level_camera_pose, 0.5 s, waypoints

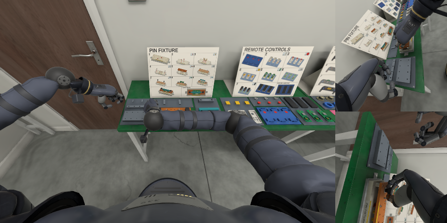R -51 476 379, 44 71 55, -79 1 62, 15, tips 12 31 124, 25 58 124, 5 64 124, -10 43 56, -22 42 51. L -261 422 367, 0 100 0, -81 1 -58, 11, tips 18 -28 106, 17 -66 108, 7 -43 74, -10 -40 66, -21 -39 59. Base. Head 0 52. Camera 1347, 0 79 61, 100 0 0
R487619345544571555421501562015t500500500i500500500m500500500r500500500l500500500 L435605342500600500419501442011t500500500i500500500m500500500r500500500l500500500 B500500500 E500500

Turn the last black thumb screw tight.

R488618345552571548432500574001t508523492i497492497m500489496l501499500 L435606342500600500419501442012 E499500
